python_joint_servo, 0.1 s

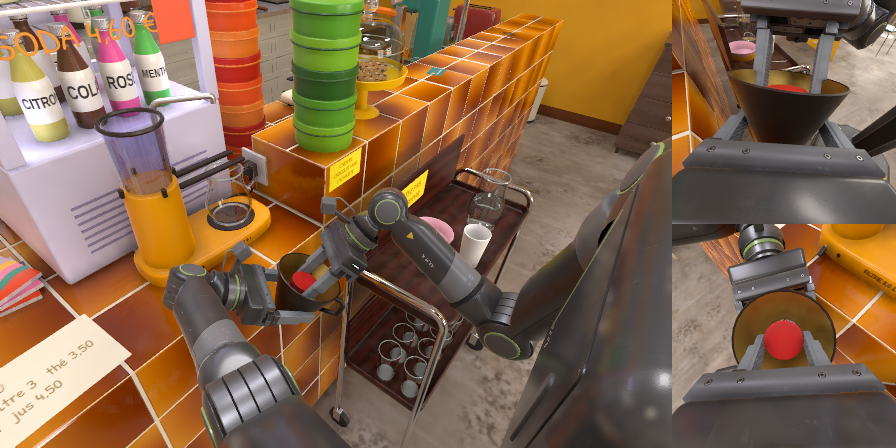R joints 12 7 112 -140 90 -33, 518 -133 919, 41 57 -71, 77 -63 -6, 53. L joints 52 -10 29 61 -96 75, 527 -118 885, -47 -77 -43, -86 52 0, 94. Torso joints 759. Camera 181 255 1472, 45 -64 -62, -79 -61 4
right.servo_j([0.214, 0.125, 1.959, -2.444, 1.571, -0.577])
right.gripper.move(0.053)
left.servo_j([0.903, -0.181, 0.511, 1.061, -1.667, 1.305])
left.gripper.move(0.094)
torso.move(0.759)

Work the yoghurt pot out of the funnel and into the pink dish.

right.servo_j([0.194, 0.088, 2.005, -2.529, 1.564, -0.404])
right.gripper.move(0.044)
left.servo_j([0.887, -0.182, 0.535, 1.058, -1.656, 1.309])
left.gripper.move(0.084)
